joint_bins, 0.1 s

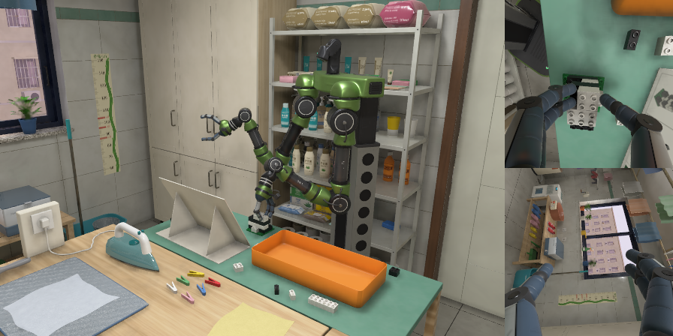R joints 14 17 139 0 -106 0, 608 -354 405, 97 -25 0, 0 0 100, 106, tips 0 -63 146, 12 61 147, -12 61 147. L joints -16 -7 132 -27 -98 -141, 414 171 88, -4 -3 -100, 83 55 -5, 34, tips 0 24 144, 12 -26 147, -12 -26 146. Torso joints 562. Base. Camera 889 1830 840, -23 -93 -29, -97 25 0

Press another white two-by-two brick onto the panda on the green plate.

128 128 128 128 128 128 215 128 128 128 128 128 128 128 128 128 135 132 130 130 125 121 90 128 128 128 128 128 128 128 128 128 128 128 128 128
